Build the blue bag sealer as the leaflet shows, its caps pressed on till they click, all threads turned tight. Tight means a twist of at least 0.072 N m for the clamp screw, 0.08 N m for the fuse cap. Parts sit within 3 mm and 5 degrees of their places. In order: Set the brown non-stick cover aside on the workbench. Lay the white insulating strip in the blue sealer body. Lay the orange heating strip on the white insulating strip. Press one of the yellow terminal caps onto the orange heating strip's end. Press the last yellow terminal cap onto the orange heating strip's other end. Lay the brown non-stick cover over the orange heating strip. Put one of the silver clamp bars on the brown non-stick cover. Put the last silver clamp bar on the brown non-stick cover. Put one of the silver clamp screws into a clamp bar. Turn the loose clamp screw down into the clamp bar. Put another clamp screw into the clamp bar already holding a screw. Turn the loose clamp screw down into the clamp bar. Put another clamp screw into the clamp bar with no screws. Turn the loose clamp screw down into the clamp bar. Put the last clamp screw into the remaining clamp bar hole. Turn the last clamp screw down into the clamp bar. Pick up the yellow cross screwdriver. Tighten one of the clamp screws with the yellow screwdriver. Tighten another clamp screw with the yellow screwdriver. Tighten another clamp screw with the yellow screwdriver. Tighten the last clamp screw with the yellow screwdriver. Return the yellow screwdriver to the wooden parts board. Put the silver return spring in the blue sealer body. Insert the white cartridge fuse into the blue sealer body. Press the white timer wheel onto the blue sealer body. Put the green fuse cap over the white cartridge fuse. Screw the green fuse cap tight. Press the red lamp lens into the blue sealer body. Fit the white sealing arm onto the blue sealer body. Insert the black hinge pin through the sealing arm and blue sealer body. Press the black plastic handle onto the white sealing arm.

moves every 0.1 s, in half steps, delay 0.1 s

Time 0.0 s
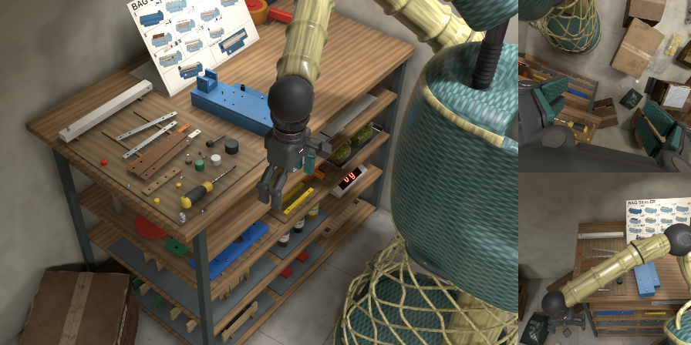C544 R516747495499600499443499418112e548671611

hold
R500494500
R500480500e500482500
R500464500e500464500
R502454500e500454500
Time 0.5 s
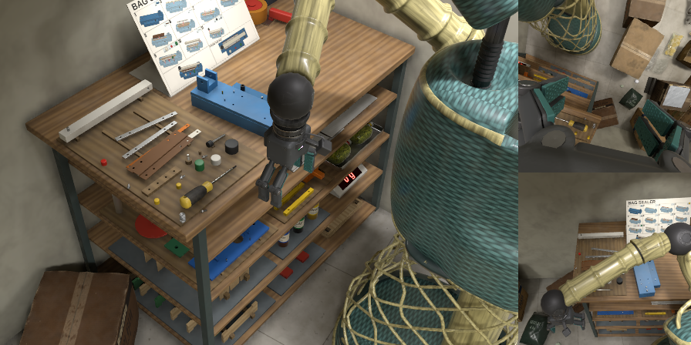C544 R516742495499600499443499418112e548668612

R502458500e500456500
R500466500e498462500
R500482500e498480500
hold
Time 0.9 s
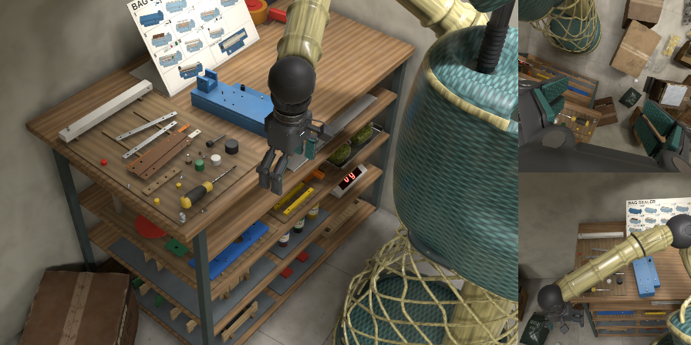C544 R516735495499600499443499418112e548661612

hold
hold
hold
hold
R500500500e489514503
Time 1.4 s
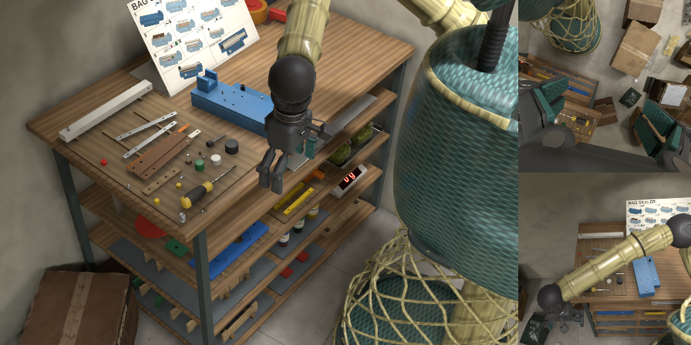C544 R516735495499600499443499418112e548660612

Re475534510
R500502500e468548512
Re468552511
Re469552509
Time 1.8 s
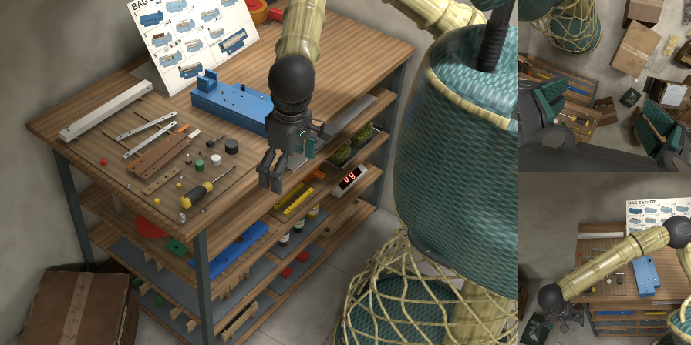C544 R516736496500600499443499418112e544666613

Re476540506
hold
hold
hold
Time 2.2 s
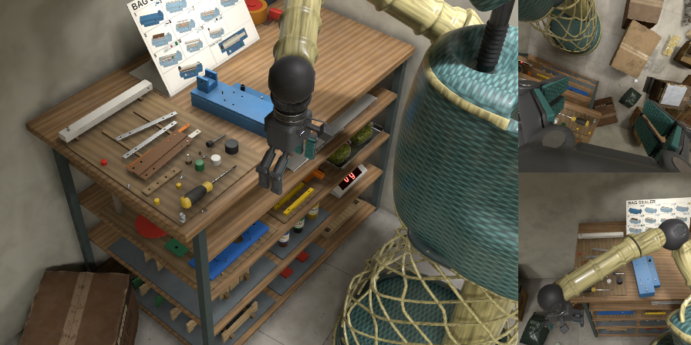C544 R516736496500600499443499418112e539674615

B500500502
B499500509
B496500521
R501500496 B494500535
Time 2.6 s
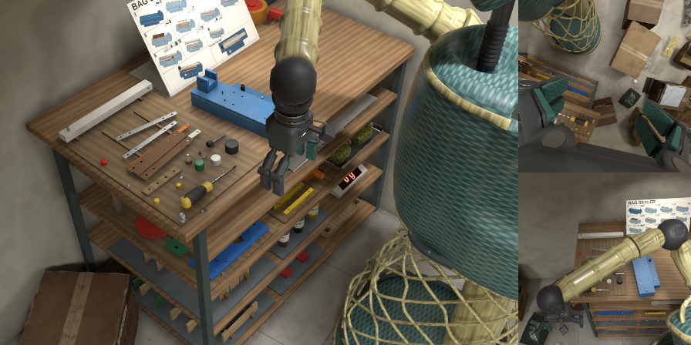C544 R517735494500600499444499417112e538674614

B492500547
R501500496 B491500558
B489499566
B488499572
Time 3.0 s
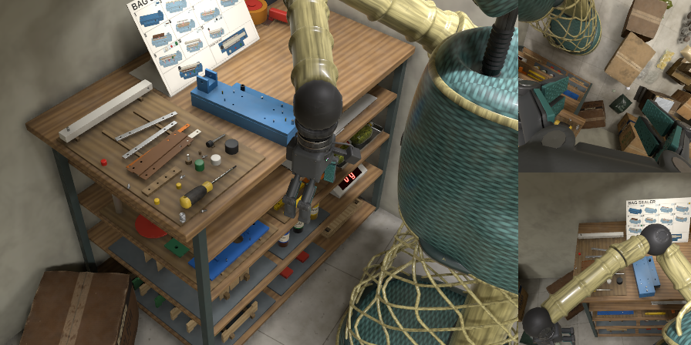C544 R532736471500600499460499408112e531674593

B487499575
B487499576
R500500500500498500500 B488499575
B488499570
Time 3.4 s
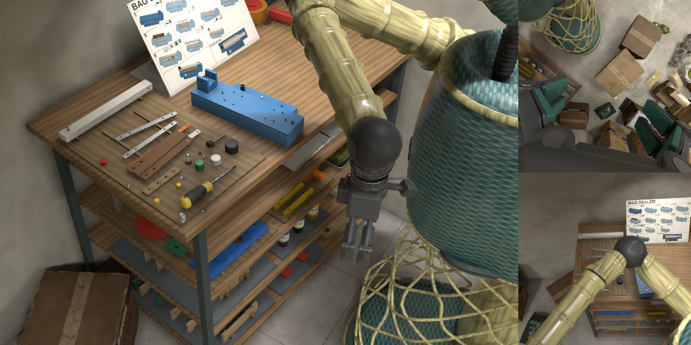C544 R552736450500600499479499402112e527674573

R500500500500500500500 B489499564
B491499555
B493500544
R497500503 B495500531
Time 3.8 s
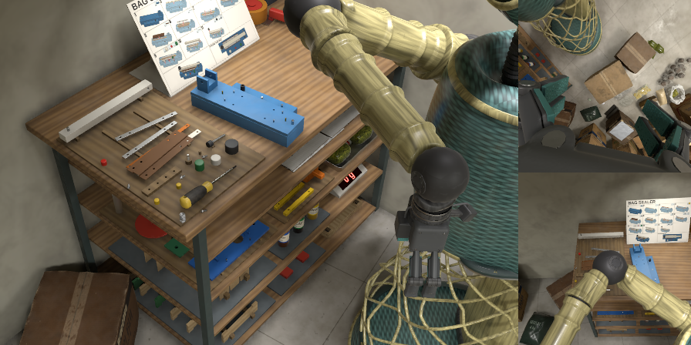C544 R574736435500600499497499400112e528674549

B497500519
hold
R498500501
hold
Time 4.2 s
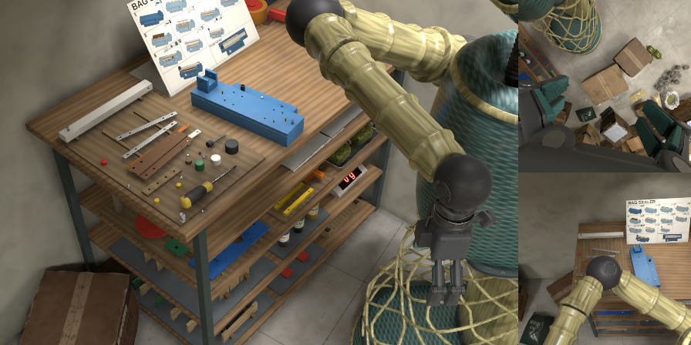C544 R580736432500600499502499400112e528674542

hold
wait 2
R498500500
R495502497498500501500
R491506494495500503500
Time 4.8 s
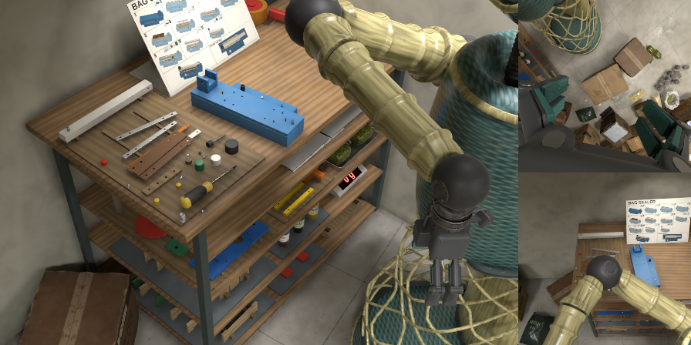C544 R579736432500600499502499400112e528674542

R486510490493500502500
R479512486491500504500e498498508
R471514482488500507500e499494512
R466516481485500509500e497494514
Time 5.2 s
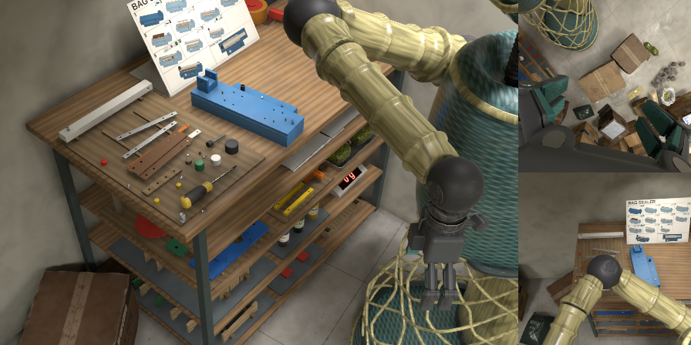C544 R576738430498600494502494400112e528675543

R460518478483500508500e494498515
R453518476481498510500e493498519
R447518474478496513500e493498521
R443520473478494515500e492496523
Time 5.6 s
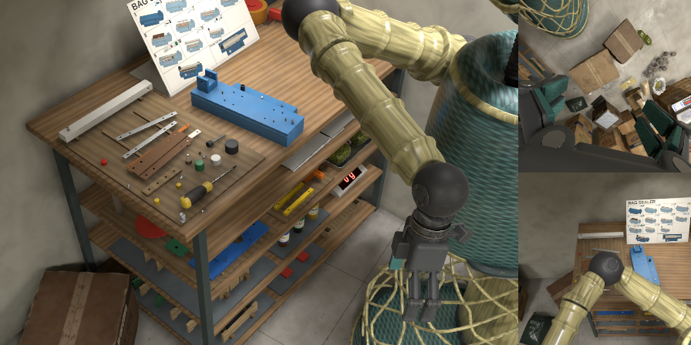C544 R568741424492598483503483402112e526674546

R441520473476494514500e492496523
R435518471475492516500e491496527
R433516473473488518500e491496529
R434514475472486520500e490496532
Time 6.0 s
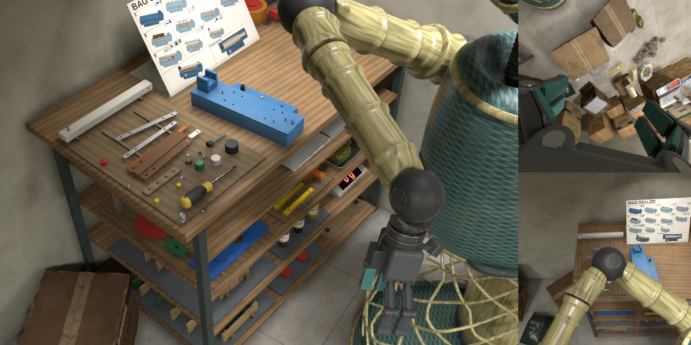C544 R555746418483592466511467406112e525673551

R435514479472482520500e491496535
R436514484474480520500e491498537
R439512489474476522500e490498539
R446512494476472523500e490496539
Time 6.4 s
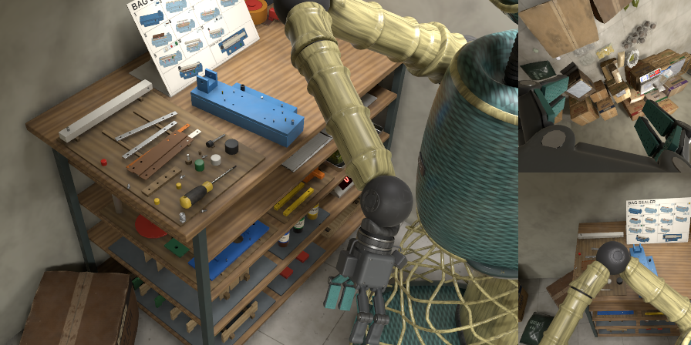C544 R539749413476579443531451418112e522673560

R452514500476470523500e490496541
R459516506478466521500e489498543
R467520514480462522500e491500545
R477524527482460520500e490502547
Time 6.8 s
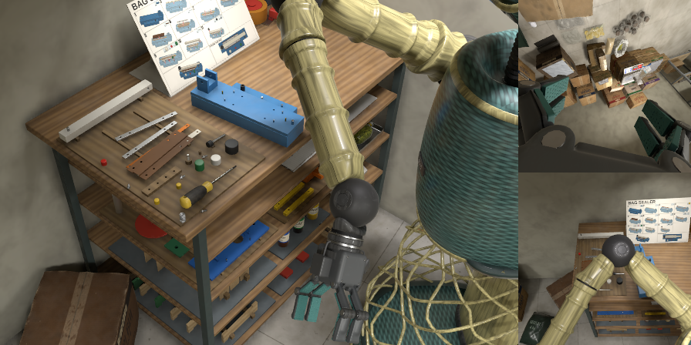C544 R530752413479566428553446435112e520672566

R479530542485460517500e486506556
R473534559487464509500e478518569
R460538575487474501500e473532584
R450538584487484493500e471542592
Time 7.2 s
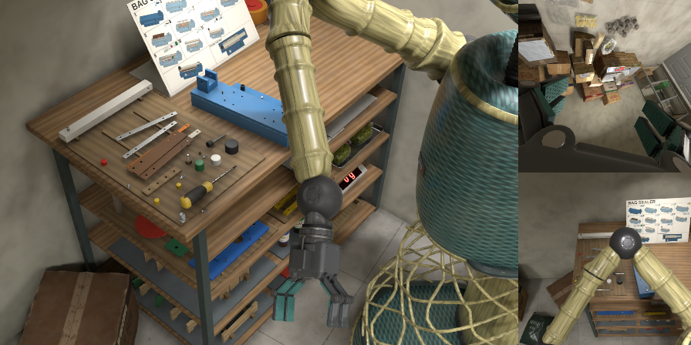C544 R525758421494555417575447460112e517674578

R449540586489492485500e472550594
R451546589492496483500
R456554592494496482500
R463558596496496483500e485558593
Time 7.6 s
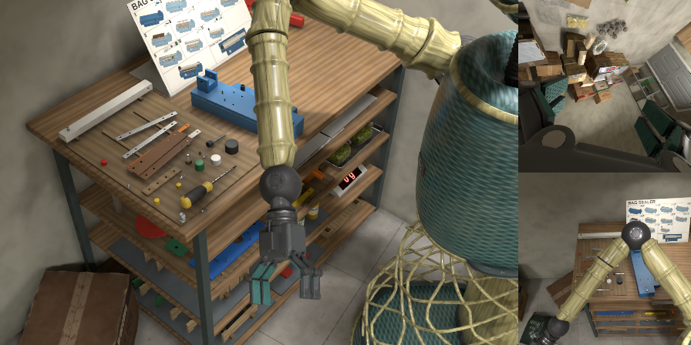C544 R513769442506547412572437471112e509689604

R471566598499496481500e489562592
R476574603501496482500e495562594
R474582611503496480500e502558591
R446600631511498482500e508542581
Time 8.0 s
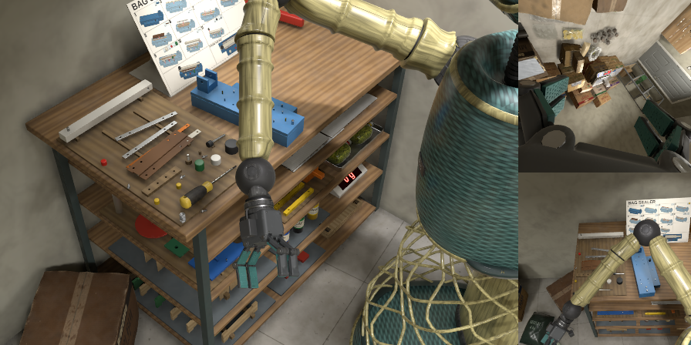C544 R507781461514545412565429474112e508699619

R391602635521504489500e513498545
R343572621530510497500e516448500
R327530603530512505500e517420467
R328500599529514509500
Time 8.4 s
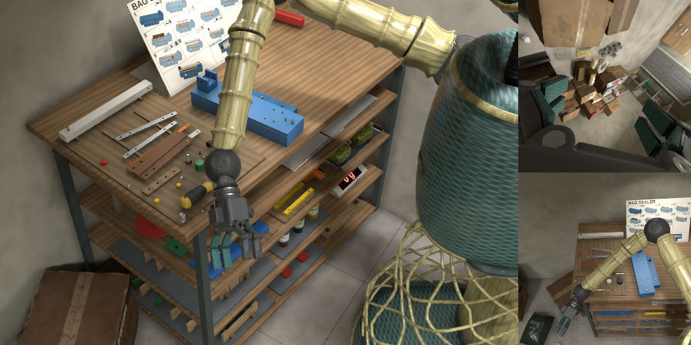C544 R486801489516555418558427463112e510702631

R335478605528516511500
R339460612528516513500e525416457
R352442613525514515500e527418457
R370434613525510515500e529424460
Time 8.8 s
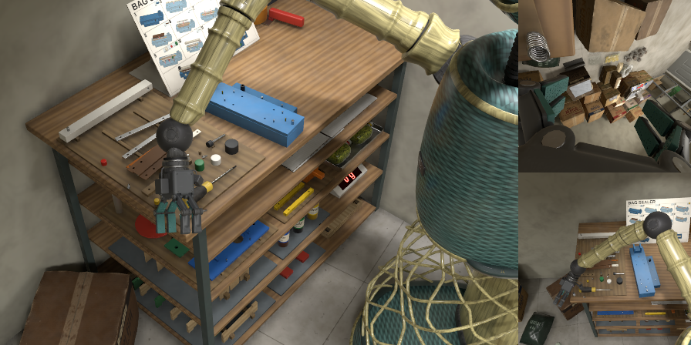C544 R447798514502572430558442442112e515682622

R397440620529506516500
R433460627535498515500
R469484628542488513500
R498502621543482509500
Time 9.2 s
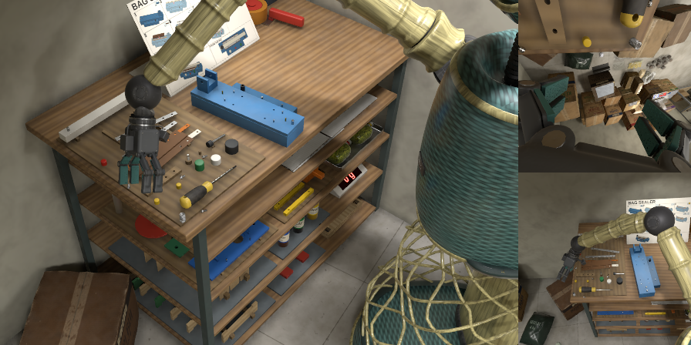C544 R428789541494585448562462431112e521670617

R511510612542480506500e521462472
R517510603538482504500e519468476
R520508594535484501500e516472477
R518502585531486500500e514474477
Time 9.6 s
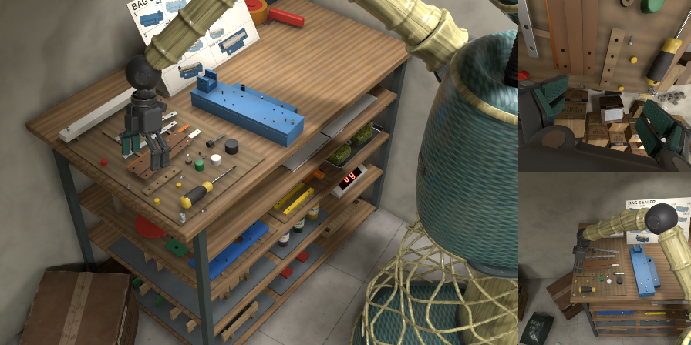C544 R430791563496595470571482432112e524665615

R516498576527486499500e512478478
R514494567525488498500e511480480
R510492556521490499500
R509492546517492498500
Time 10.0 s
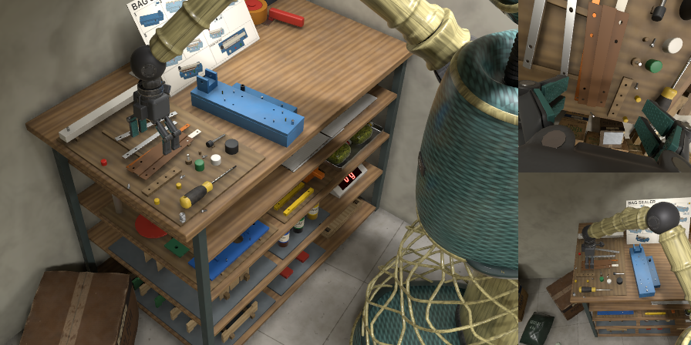C544 R434792583499600491578495438112e527660612

R506492534513494499500
R504494524511496499500
R503496513
R501498504
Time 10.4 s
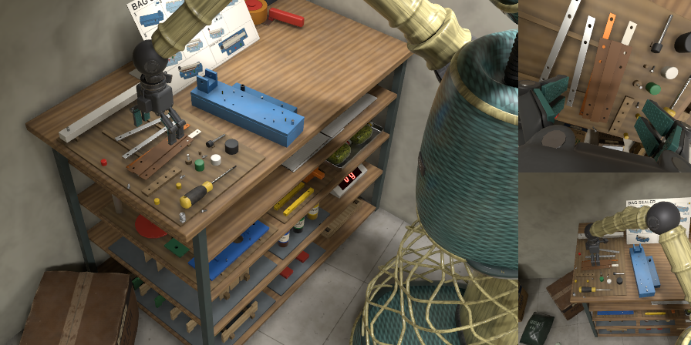C544 R435791590500600499580500441112e528658610

R500498500502500500500
hold
hold
R500500500
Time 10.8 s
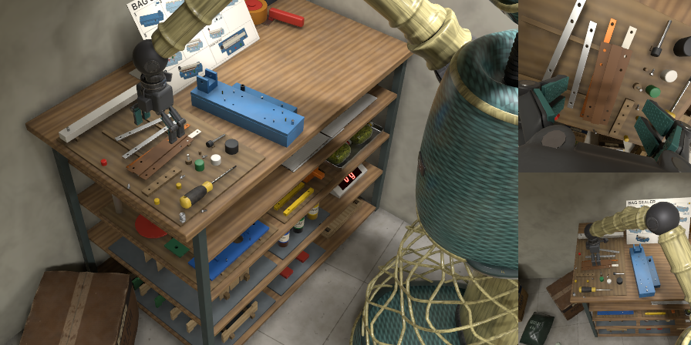C544 R435791590500600500580500441112e528658609

hold
R500502500500500500460
R500502498500500500460
R500508498500498500460
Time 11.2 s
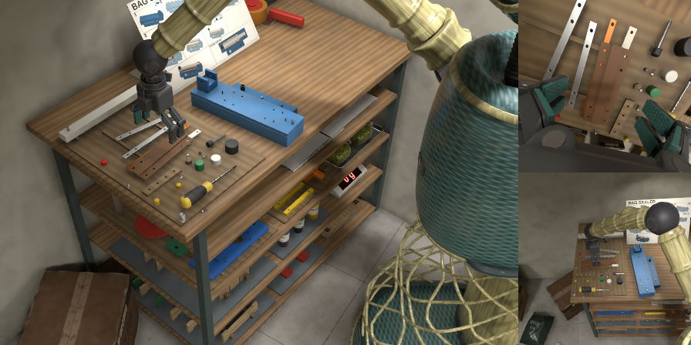C544 R435791590500600500580500441108e528658609

R500514498500498500460
R500520498500498500479
R500520498
R502518499
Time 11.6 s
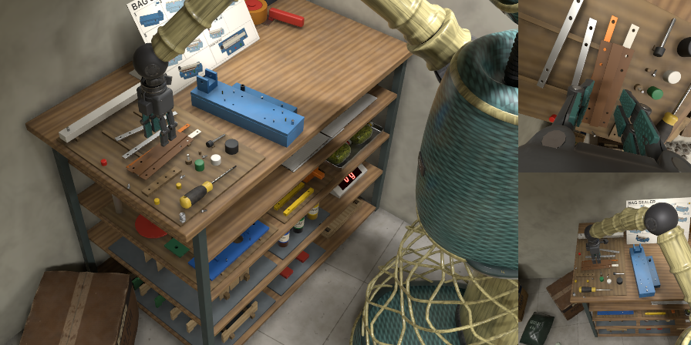C544 R435794590500600500581500442046e527660609

R502512499
R500508500
hold
hold
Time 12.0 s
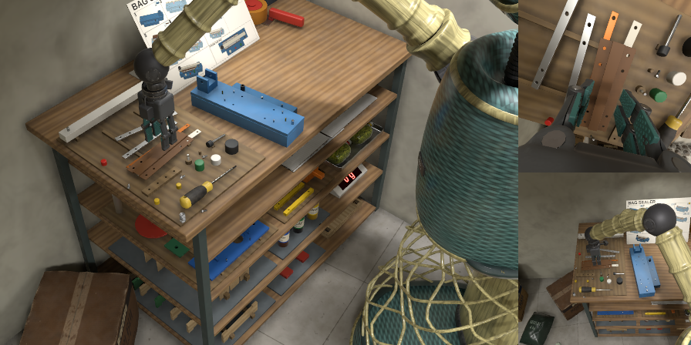C544 R435797590500600500581500442046e526661609

hold
hold
hold
R500498498
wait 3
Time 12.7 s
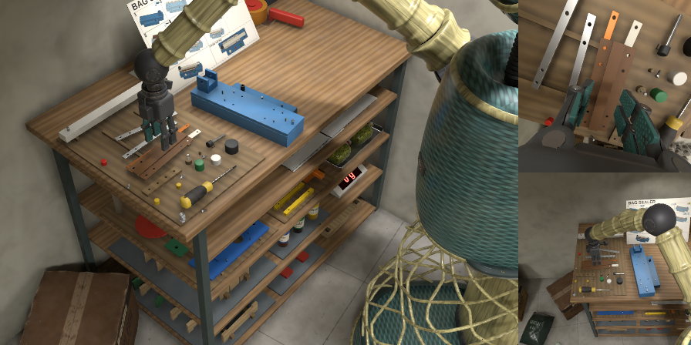C544 R435797590500600500581500442046e526661609

R500508498500498500488
R502518499
R502530500
R500538500
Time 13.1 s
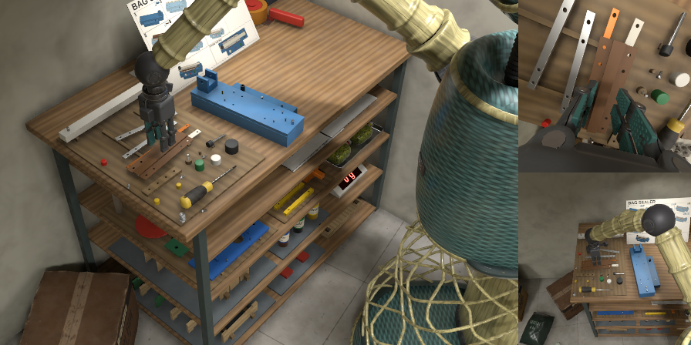C544 R435799590500600500582500443034e525662609

R500538500
R500530500
R500514500
hold
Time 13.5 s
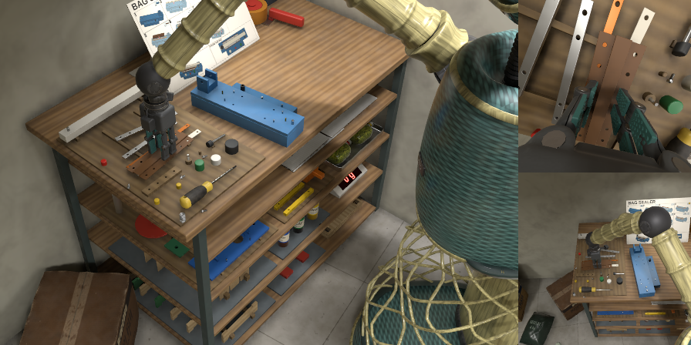C544 R435807590500600500582500443034e522666608

R500500498502500500490
R500500498502500500482
R500500500500500500500
hold
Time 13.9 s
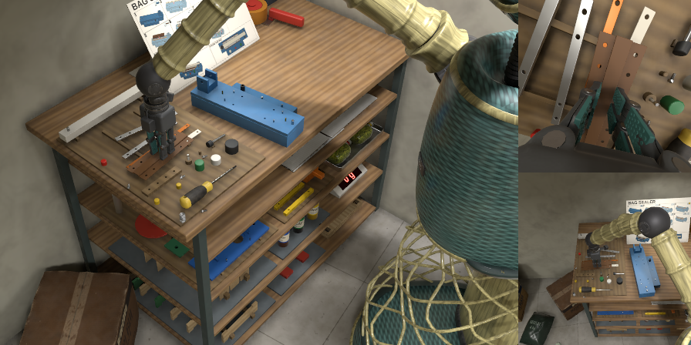C544 R435807589500600501582501443022e522666607

R500500500
R500500498500500500493
hold
hold
R500492500
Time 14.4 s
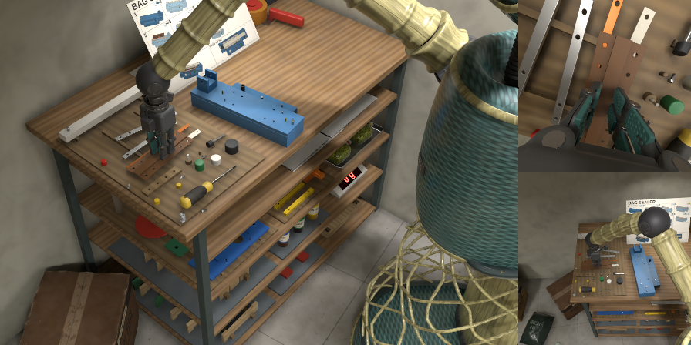C544 R435807590500600501582500442022e522666608

R502480500
R507458504500504500500
R515440512500508500500
R532424527500516500500
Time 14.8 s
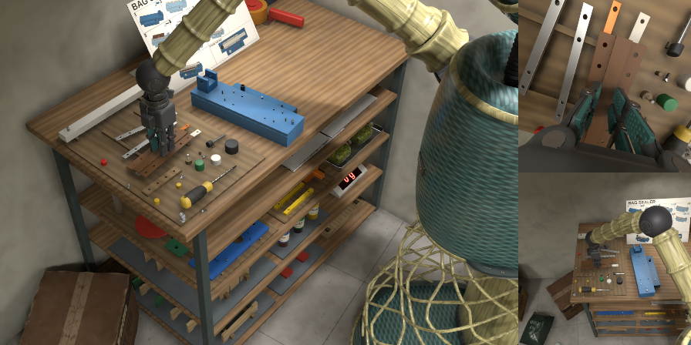C544 R436803590500600501581500442022e524664608

R551420542500526500500
R568426557500536500500
R582442568500542498500
R587464574499544498500
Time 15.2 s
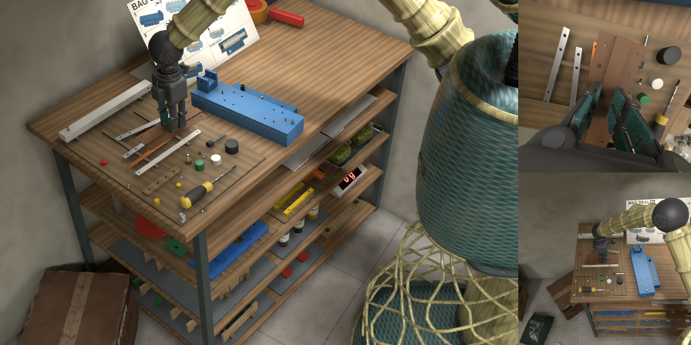C544 R448785601499600501566501425022e541646612

R588482576500546498500
R590494577500548498500
R588498574500546498500
R588500574500546498500
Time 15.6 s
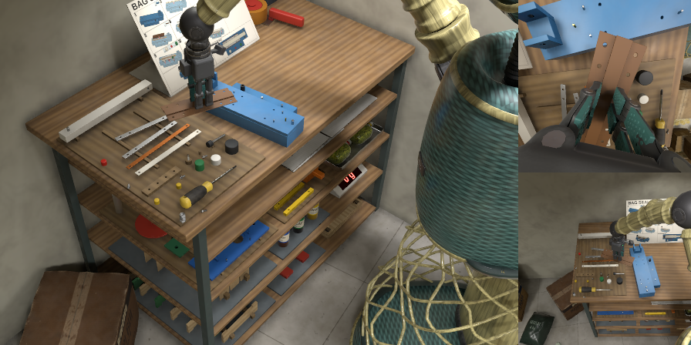C544 R464781615499600500541501409022e550638615

R588500576500546498500
R588500576500546500500
R588500576500546498500
R588500574500546498500
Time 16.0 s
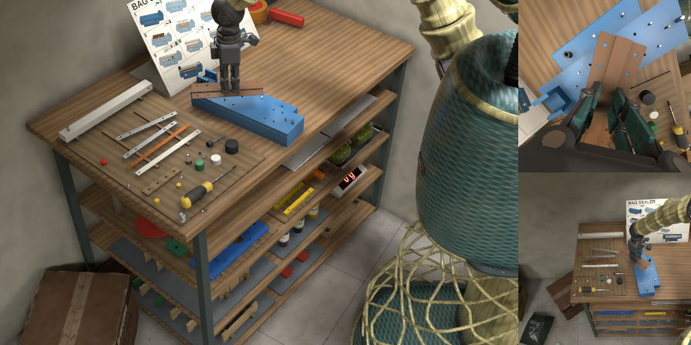C544 R483781632499600500508500400022e560632619

R587500574502546499500
R588500576502546499500
R586502576500546498500
R579512570500544498500
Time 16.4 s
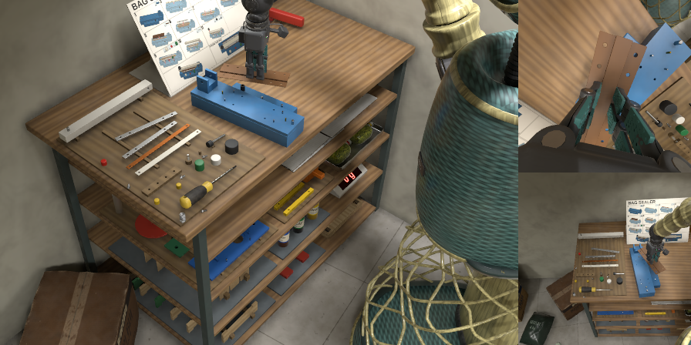C544 R504781651499600500470500405022e571627623

R571524561500538498500
R554544547502528499500
R535562532502520499500
R518576517
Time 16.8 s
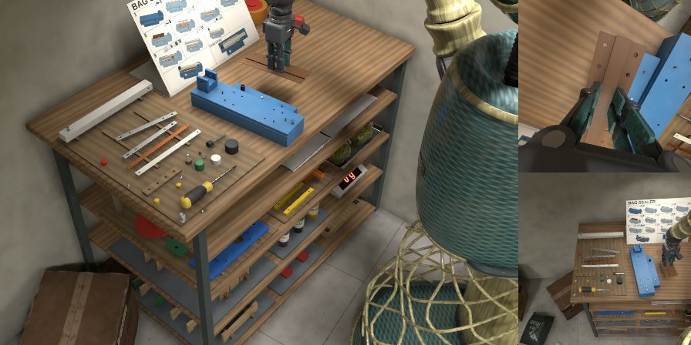C544 R516786662500600500448500414022e572628627

R504580507
R502570500500500500500
R500554498500500502504
R500534498
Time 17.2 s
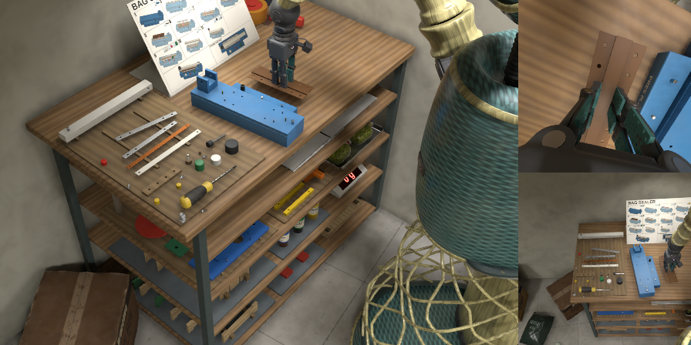C544 R518803665501600500445501417022e561636635

R500520500
R500516500
R500514498
R500510500
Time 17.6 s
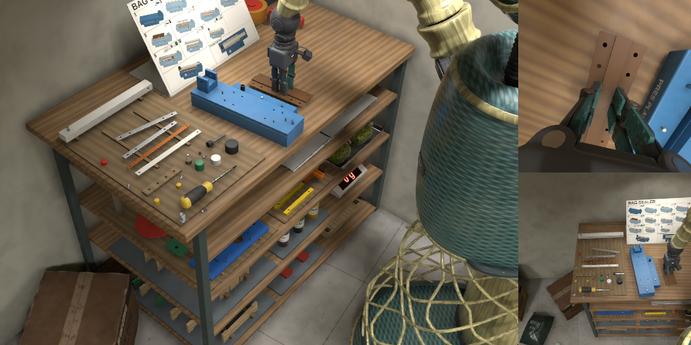C544 R518809665500600500445500417022e558640638

R500506500
hold
R500500498
hold
